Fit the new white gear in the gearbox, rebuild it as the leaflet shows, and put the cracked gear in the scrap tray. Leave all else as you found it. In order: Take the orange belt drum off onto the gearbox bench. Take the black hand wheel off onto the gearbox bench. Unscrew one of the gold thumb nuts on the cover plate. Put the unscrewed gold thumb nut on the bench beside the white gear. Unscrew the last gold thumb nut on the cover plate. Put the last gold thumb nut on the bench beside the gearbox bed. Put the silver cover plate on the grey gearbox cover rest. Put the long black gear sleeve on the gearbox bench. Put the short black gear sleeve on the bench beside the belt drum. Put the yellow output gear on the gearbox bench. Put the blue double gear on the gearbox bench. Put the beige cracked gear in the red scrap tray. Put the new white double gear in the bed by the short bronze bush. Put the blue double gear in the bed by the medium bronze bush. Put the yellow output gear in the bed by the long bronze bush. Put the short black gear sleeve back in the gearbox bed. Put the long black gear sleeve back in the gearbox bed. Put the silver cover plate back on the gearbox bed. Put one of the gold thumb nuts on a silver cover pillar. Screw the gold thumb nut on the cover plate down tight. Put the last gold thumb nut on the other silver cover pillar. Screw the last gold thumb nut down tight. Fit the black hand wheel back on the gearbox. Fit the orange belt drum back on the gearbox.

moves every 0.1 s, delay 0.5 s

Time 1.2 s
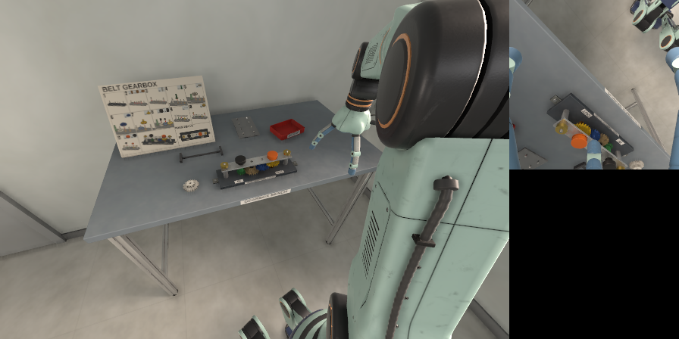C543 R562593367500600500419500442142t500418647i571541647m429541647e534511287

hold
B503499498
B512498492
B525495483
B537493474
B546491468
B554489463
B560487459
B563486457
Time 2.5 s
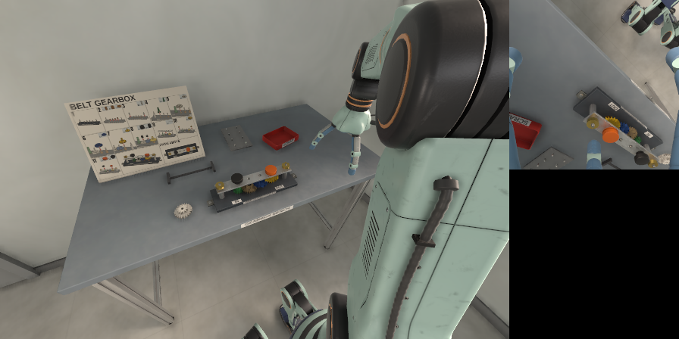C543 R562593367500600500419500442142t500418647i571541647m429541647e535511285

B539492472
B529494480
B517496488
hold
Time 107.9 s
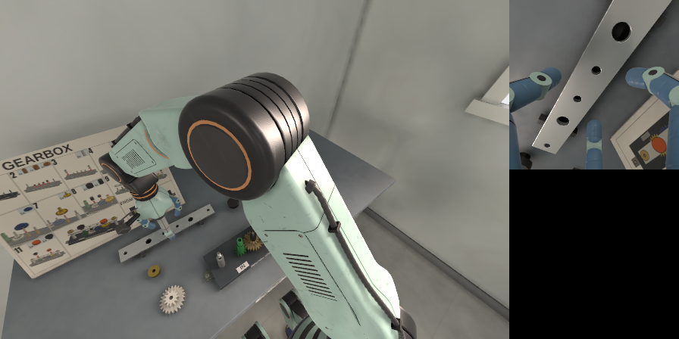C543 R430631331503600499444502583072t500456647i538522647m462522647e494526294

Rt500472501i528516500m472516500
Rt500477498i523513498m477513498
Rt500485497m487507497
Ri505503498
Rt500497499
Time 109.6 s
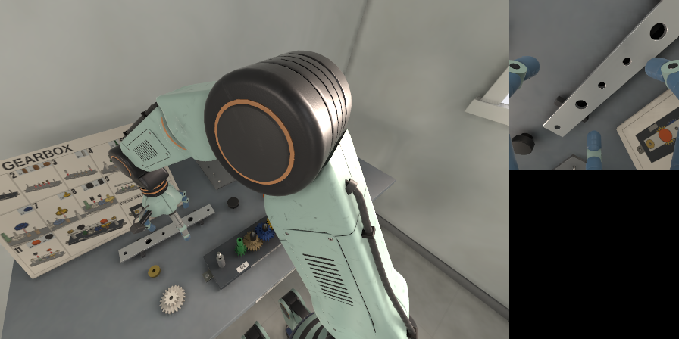C543 R439625329502600499428502569108t500435647i552530647m447530647e501521290

R534488494500486500500t500509500i489493488m511494488
R534489494500486499500t500511495i490494491m510494491
R534489494500486499500t500512491i491495495m509495495
R534490494500486500500t500512488i493496498m507496498
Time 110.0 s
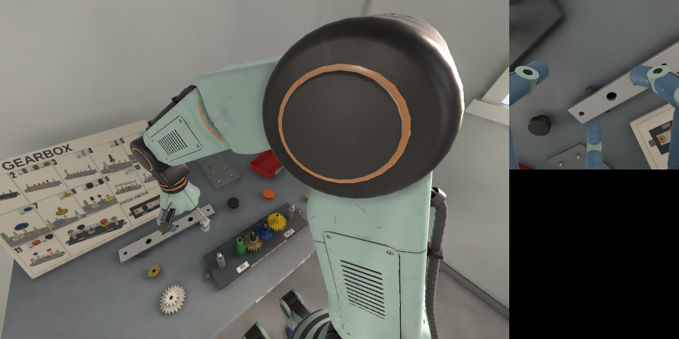C543 R453619326501600499415501553081t500444647i539523645m461523646e513514284

R534492494500486500500t500512491i495498500
R533494494500486499500t500509495
R532496494500487499500t500507498
R529499495500487500500t500505499
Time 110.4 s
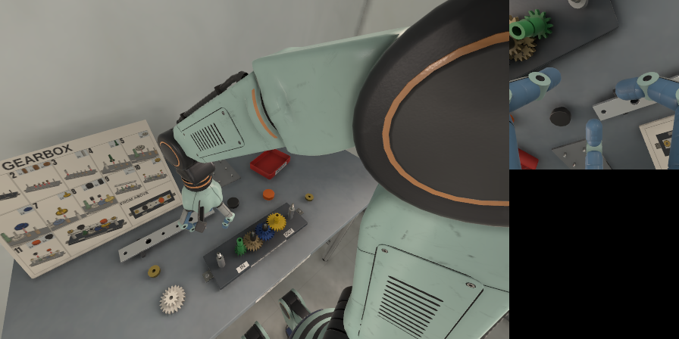C543 R468614323501600500406501533051t500458644i526515633m474515633e525509276

R528503495500486500500t500494502i499499499m501499499
R523508496500486499500t500502500i500499500m501500500
R516514497500488499500
R509520499500491500500m500500501
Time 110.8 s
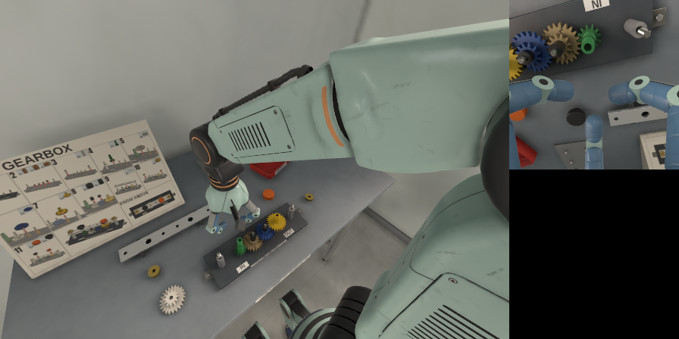C543 R482611320500600500401500513033t500472633i520512633m480512632e535507267

R504525500
R501524500
R500518500
R500510500
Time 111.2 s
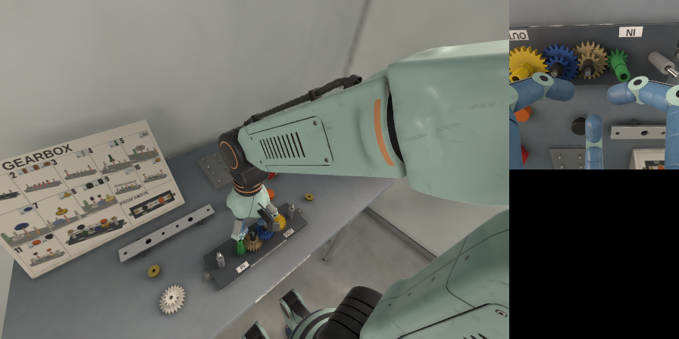C543 R493613318500600500400500492031t500473634i520511632m480512632e540507259

R500504500
hold
hold
hold
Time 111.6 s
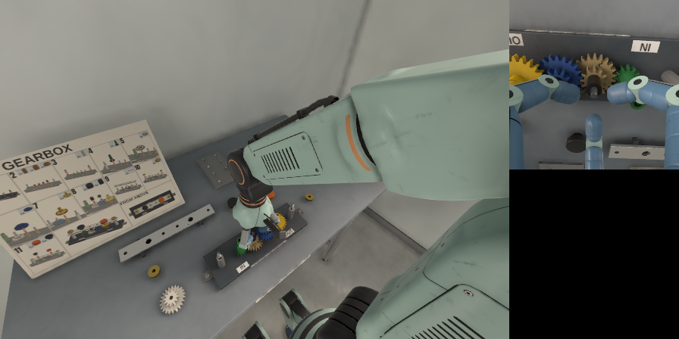C543 R495623318500600499401500486030t500476633i520511633m480512633e537507262

R500505500
R500510500
R500512500
R501510500
R500505500
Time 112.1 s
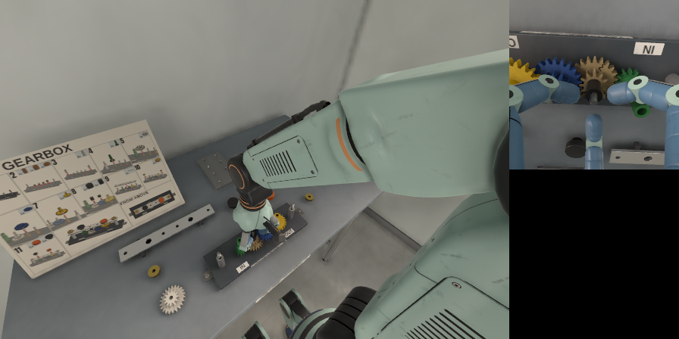C543 R495625318500600500401500487030t500476633i520511633m480512633e536507264

R500502500
hold
Rt500505500i495498500m505497500
hold
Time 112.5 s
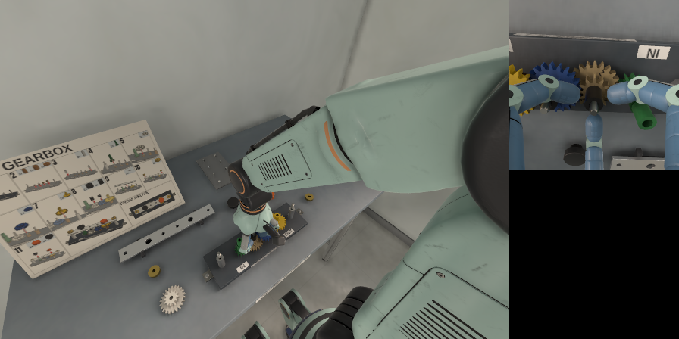C543 R495629318500600499401500487030t500476633i520511633m480512633e534507266

Rt500504500i495498500m505497500
Rt500504500i496497500m505497500
Ri496497500m505497500
Rt500504500i496497500m505497500
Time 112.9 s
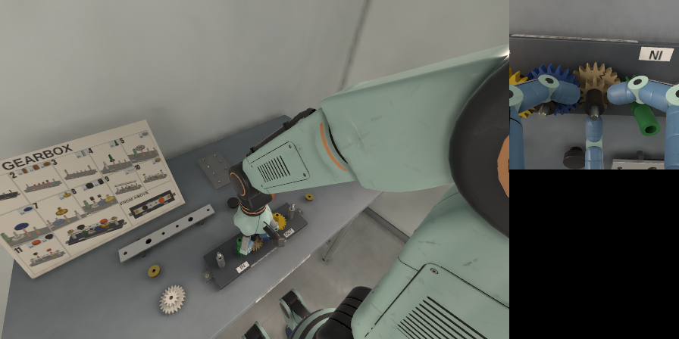C543 R495629318500600500401500487029t500477633i520511633m480511633e533507267

Rt500504500i500500499m500500499
Rt500500499i498499498m502499498
Rt500501498i495497497m506497496
Rt500503497i492495496m509495495
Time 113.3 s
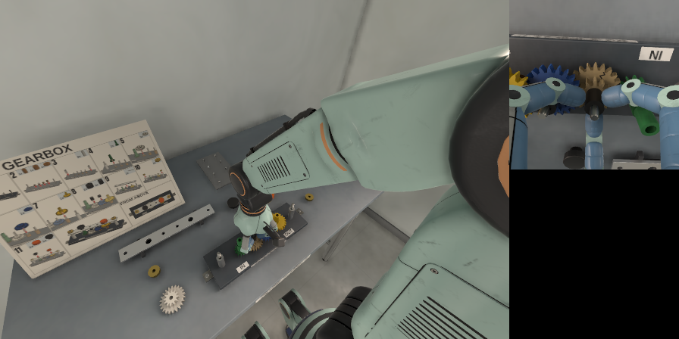C543 R495629318500600500401500487016t500483633i514508633m486508633e533507267

Rt500505497i492495495m509494494
hold
hold
hold
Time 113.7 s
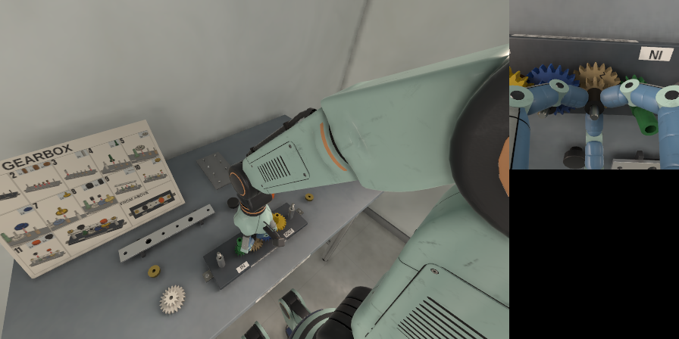C543 R495629318500600500401500487014t500485633i513508633m487508633e533507267

R501492500
R501483500
R500476500
R499473499
R493476498
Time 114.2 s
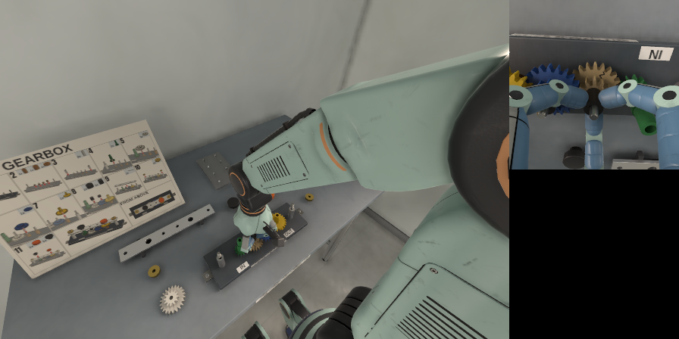C543 R495630318500600500401500487012t500485632i512507633m488507633e533507267

R483483497
R468493496
R457502494
R451510492
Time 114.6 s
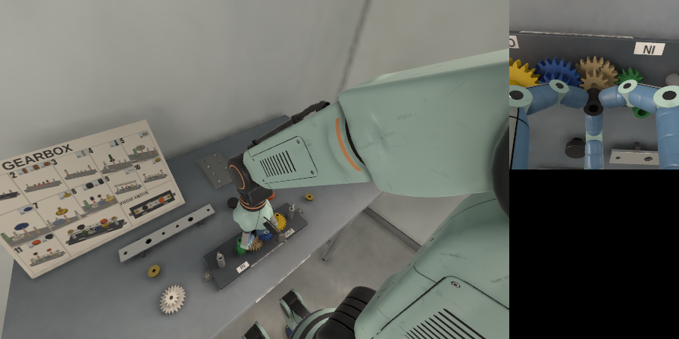C543 R495623318500600500401500487012t500485632i512507633m488507633e536507263

R450514491
R449518491
R450521491
R452525491
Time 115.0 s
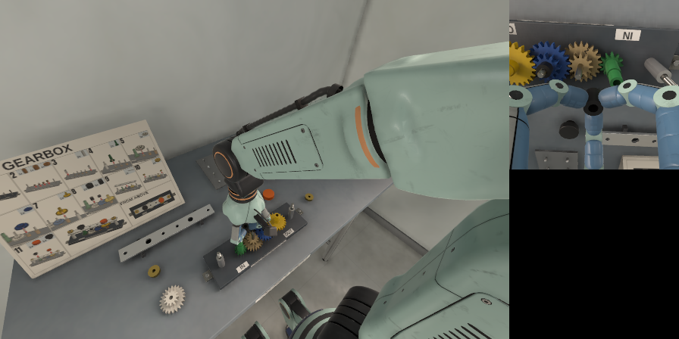C543 R488616317500600500401500487012t500485632i512507633m488507633e538507263

R456527492
R465527494
R475526496500500501500
R487522498
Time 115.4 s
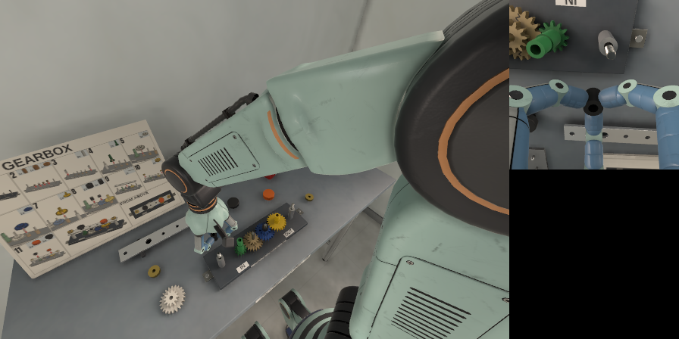C543 R467621314501600500401501487012t500485632i512507633m488507633e526509275

R495515499
R499508500
R500504500
hold
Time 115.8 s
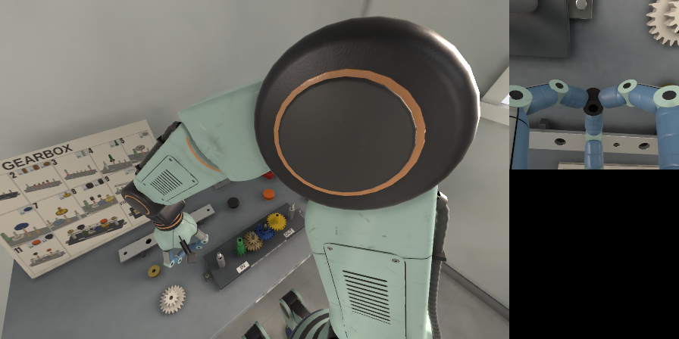C543 R448632310501600500401501487012t500485632i512507633m488507633e510515283

Rm508496495
hold
hold
Rt500502499i496498498m504498498
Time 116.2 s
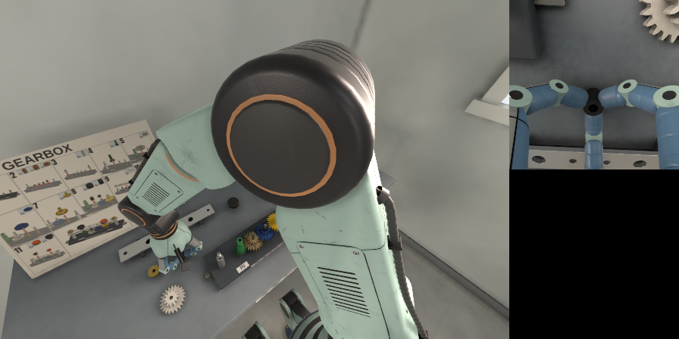C543 R444639310501600500401501487012t500485632i512507633m488507633e504518285

Rt500499500i499500500m500499500
Rt500498500i502501500m498501500
Rt500496500i504502500m497502500
Rt500492500i508505499m492505499
Ri507504500
Rt500497500i504503500m495503500
Rm499501500
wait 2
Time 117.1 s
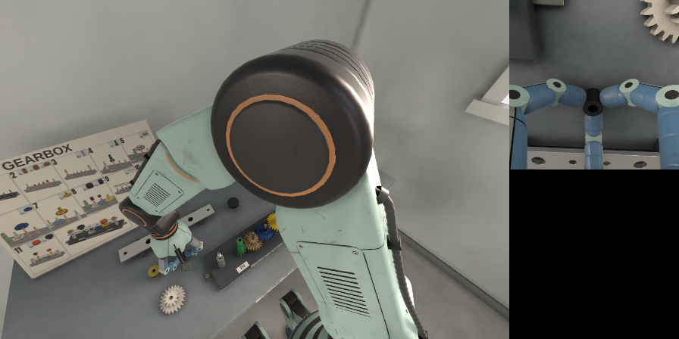C543 R444639310500600500401500487016t500482632i514508633m486508633e504518285

R500494500
R500483500
R505476501
R513475503500501500500
R524476506500502500500
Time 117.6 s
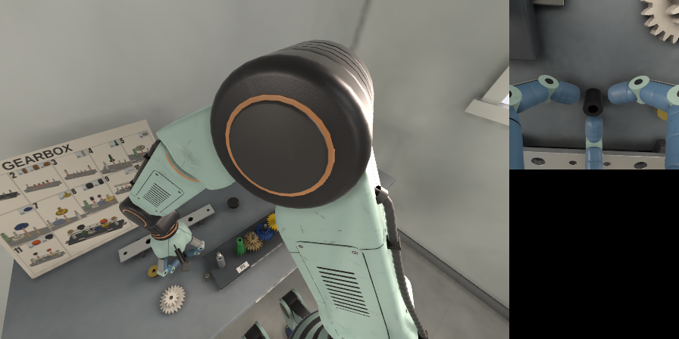C543 R444639310500600500401500487030t500476632i520512632m480512632e504518285

R535476509500502499500
R544479511500502499500
R548482512500502500500
R549486512500502499500
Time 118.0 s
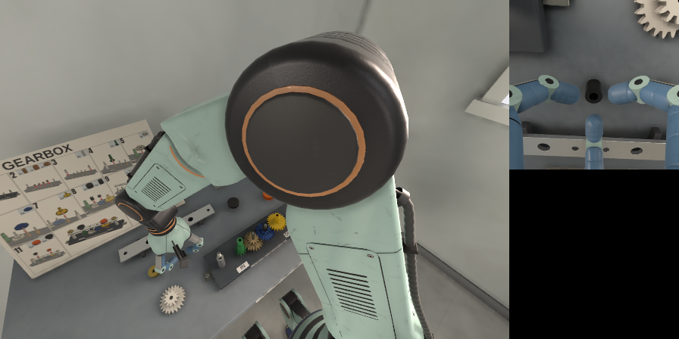C543 R445633310500600500401500487030t500477632i520512632m480512632e508516283

R549488513500502499500
R550491513500502499500
R550493513500502499500
R548496512500503499500
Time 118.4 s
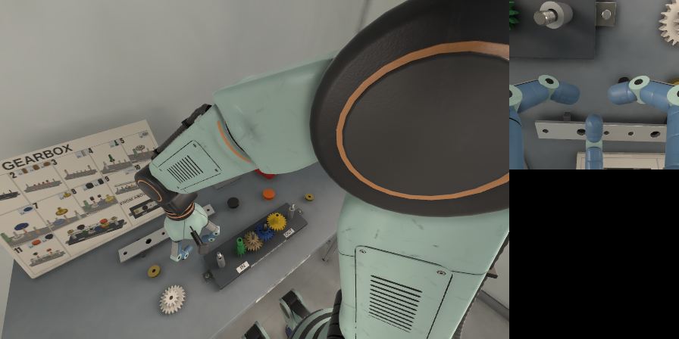C543 R459623313500600500401500489030t500477632i520512632m480512632e521511278

R546500512
R539506510501502498500
R528513508501502498500
R516516505
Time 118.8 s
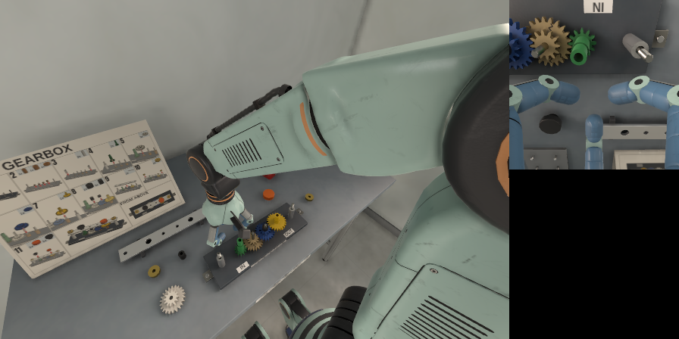C543 R481618318499600500400499492030t500477632i520512632m480512632e534507268

R506516502
R502512500
hold
R500501501
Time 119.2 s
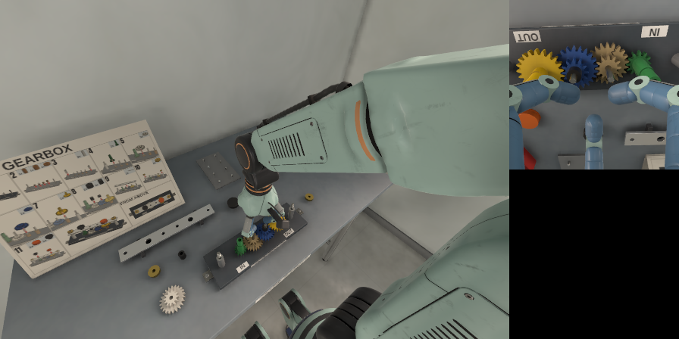C543 R500618323499600500400499496030t500477632i520512632m480512632e536507260

hold
hold
R500504500
R500509500
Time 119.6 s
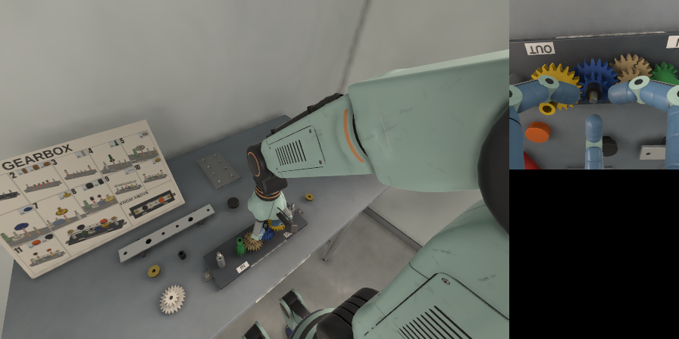C543 R504624324500600500400500497030t500477632i520512632m480512632e534507263

R500510500
R500508500
R500504500
R500501500500501501500
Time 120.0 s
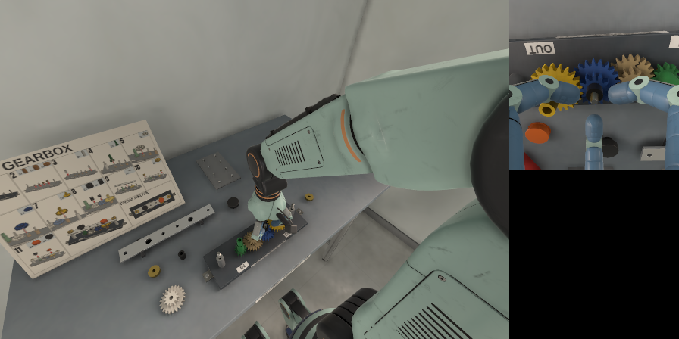C543 R504624324501600500400501497030t500477632i520512632m480512632e534507263

hold
R500500501500500500500t500505500i496498500m504498500
hold
Rt500505500i496498500m504498500
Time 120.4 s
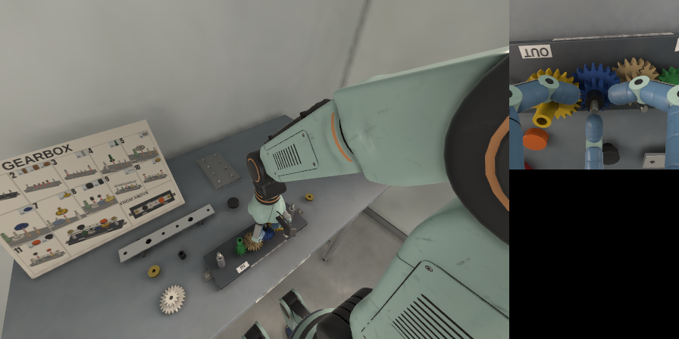C543 R504628324501600500400501497030t500477632i520512632m480512632e533507266

Rt500503500i496497500m504497500
Rt500503500i496497500m504497500
Rt500503500i496497500m504497500
Rt500504500i496498500m504498500
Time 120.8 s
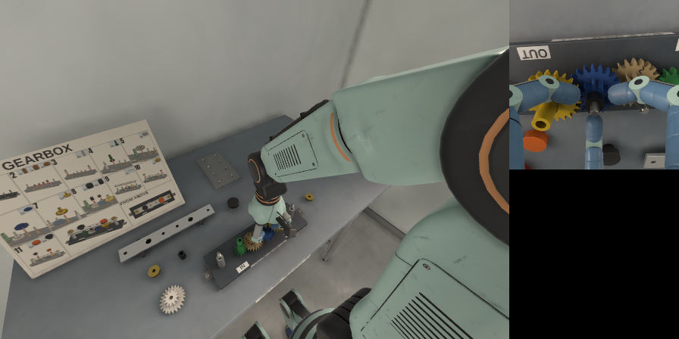C543 R504628324500600500400500498028t500478632i519511632m481511632e532507266

Rt500500499i499500499m501500499
R500501500t500501498i496498497m503498497
Rt500503497i494496495m506497495
Rt500504497i493496495m507496495
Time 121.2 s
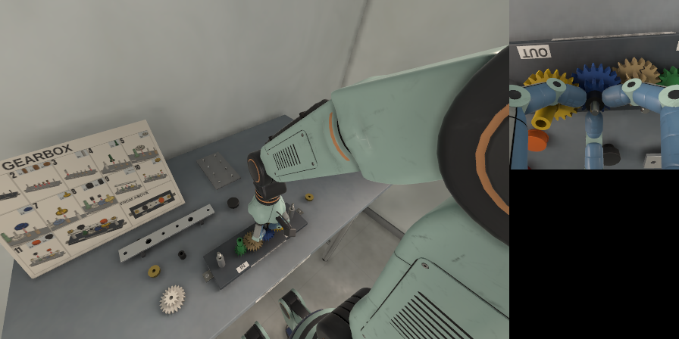C543 R504628324500600500400500497016t500483632i514508633m486508632e532507266

Rt500504498
Rm506497497
hold
hold
hold
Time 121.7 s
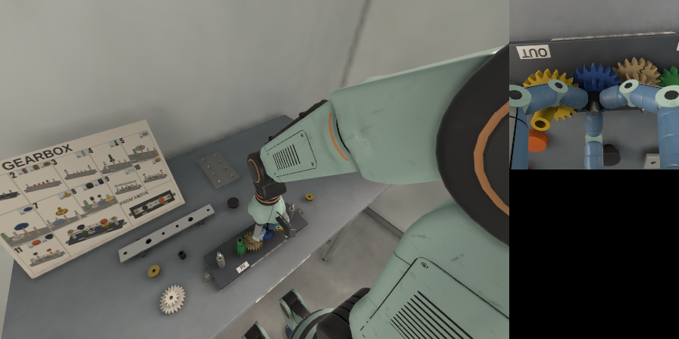C543 R504628324500600500400500497013t500485632i513507632m488507632e532507266

R500494500
R500488499
R500483499
R500482501
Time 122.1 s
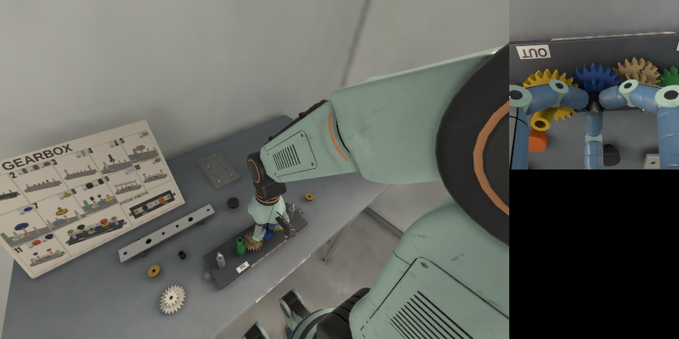C543 R504629324500600500400500497012t500485631i513507632m488506632e532507266

R498485507
R496491515
R492499528
R489506538
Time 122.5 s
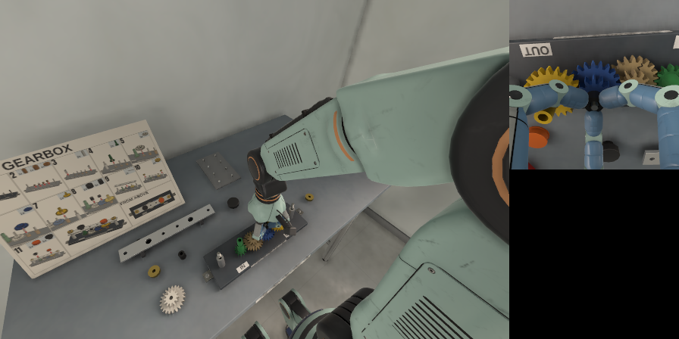C543 R504626324500600500400500497012t500485631i513507632m488506632e533507264

R487512545
R487515547
R487517547
R487519546
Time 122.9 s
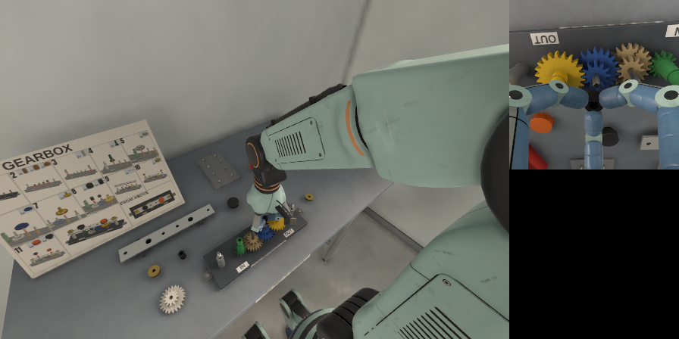C543 R503620327500600500400500497012t500485631i513507632m488506632e534507263

R488521544
R488522541
R490522534
R493520525
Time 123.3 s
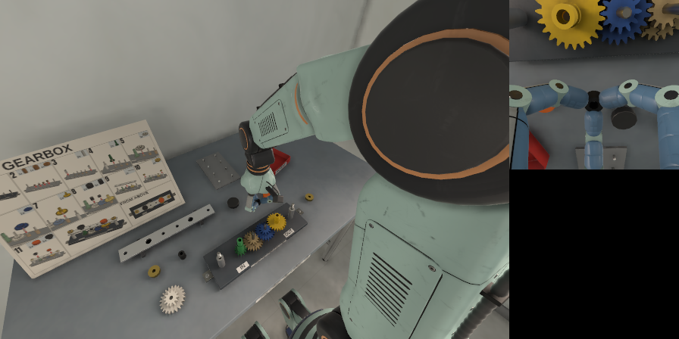C543 R498624345500600499400500497012t500485631i513507632m488506632e526510281

R496516514
R498512505
R499507501
R500504500
